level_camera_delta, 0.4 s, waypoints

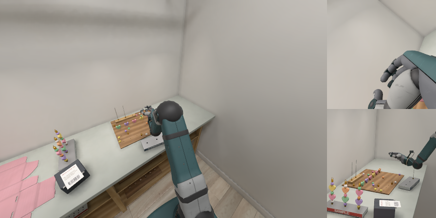R -163 493 718, -84 -13 53, 53 0 85, 10, tips 18 29 107, 18 65 108, 6 43 74. Base. Camera 717, 0 57 82, 100 0 0

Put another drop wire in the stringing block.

R373554575500487500501t500500500i500500500m500500500
